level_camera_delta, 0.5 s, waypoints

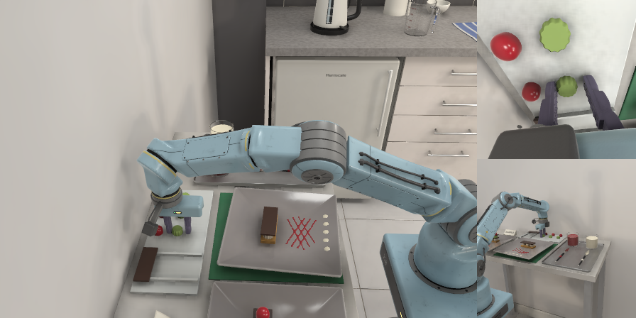R -170 708 721, 0 100 0, 100 0 -6, 33. Camera 728, -1 58 82, 100 2 0

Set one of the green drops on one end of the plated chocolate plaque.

R500500500500500500491
